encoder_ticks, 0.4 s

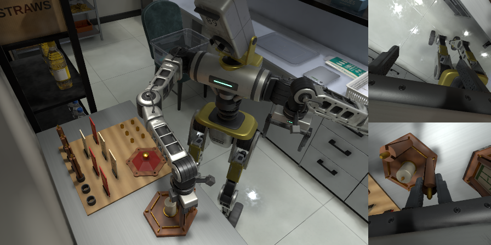R joints 87 -5 -93 53 -91 87 -85, 513 55 182, 0 0 -100, 60 80 0, 23. L joints 109 81 -69 143 125 -110 69, 220 271 355, 0 0 -100, 0 -100 0, 110. Torso joints 472. Base. Camera 925 259 1010, -65 -33 -69, -48 88 3
3039,1995,995,2654,1015,3033,1077,23,3285,2970,1266,3673,3471,794,2832,110,472,0,0,2048

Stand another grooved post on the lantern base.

3027,1989,989,2638,1009,3022,1068,0,3284,2971,1265,3674,3470,795,2832,110,472,0,0,2048
